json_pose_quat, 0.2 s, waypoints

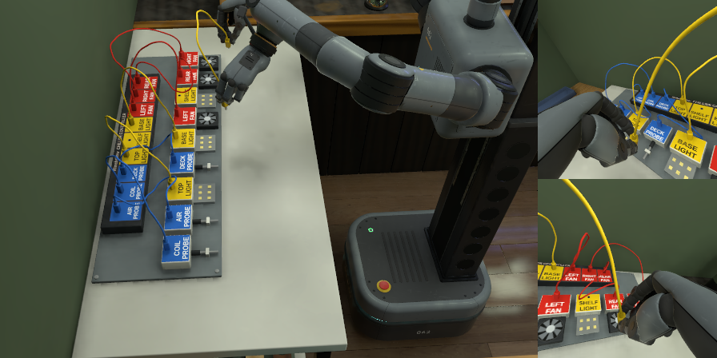R 618 -196 198, 16 20 -97, 82 -57 2, 0, tips 16 40 123, 25 61 126, 6 48 121, -14 43 56. L 629 54 203, 31 -9 -95, -53 -84 -9, 0, tips 17 -38 123, 25 -60 126, 6 -45 121, -14 -44 55. Base. Camera 596 1087 1040, -4 -67 -74, -100 6 0
{"right": {"position": [0.618, -0.196, 0.198], "rotation": [0.054, -0.877, -0.462, -0.119], "gripper": 0.000, "thumb": [0.016, 0.040, 0.123], "index": [0.025, 0.061, 0.126], "middle": [0.006, 0.048, 0.121], "ring": [-0.014, 0.043, 0.056]}, "left": {"position": [0.629, 0.054, 0.203], "rotation": [0.001, 0.946, -0.280, 0.163], "gripper": 0.000, "thumb": [0.017, -0.038, 0.123], "index": [0.025, -0.060, 0.126], "middle": [0.006, -0.045, 0.121], "ring": [-0.014, -0.044, 0.055]}, "base": [0.000, 0.000, 0.000]}

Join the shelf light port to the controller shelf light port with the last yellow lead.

{"right": {"position": [0.620, -0.196, 0.197], "rotation": [0.054, -0.878, -0.462, -0.115], "thumb": [0.021, 0.059, 0.116], "index": [0.023, 0.044, 0.119], "middle": [0.006, 0.045, 0.120], "ring": [-0.013, 0.043, 0.058]}, "left": {"position": [0.631, 0.053, 0.201], "rotation": [-0.001, 0.946, -0.283, 0.160], "thumb": [0.021, -0.057, 0.117], "index": [0.023, -0.042, 0.119], "middle": [0.006, -0.043, 0.120], "ring": [-0.014, -0.044, 0.056]}, "base": [0.068, 0.000, -0.001]}
